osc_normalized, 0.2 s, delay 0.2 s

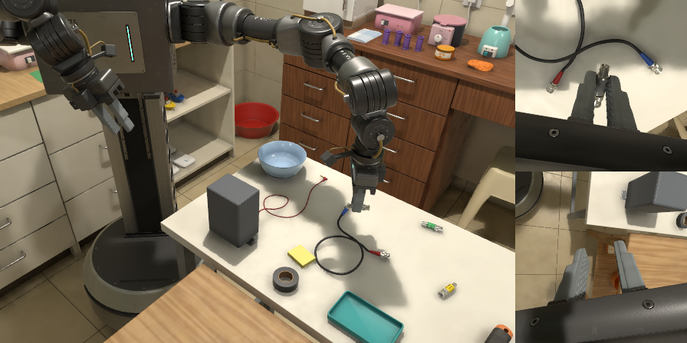R 463 96 1092, -3 41 -91, 38 85 37, 30. L 544 616 914, 1 0 -100, -98 20 -1, 13. Camera 1286 311 1571, -80 8 -60, 8 100 2

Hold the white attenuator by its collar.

[0.016, 0.351, -0.085, 0.432, 0.121, -0.387, 0.46, -0.030, -0.168, 0.076, -0.034, -0.055, -0.580, 1.00]
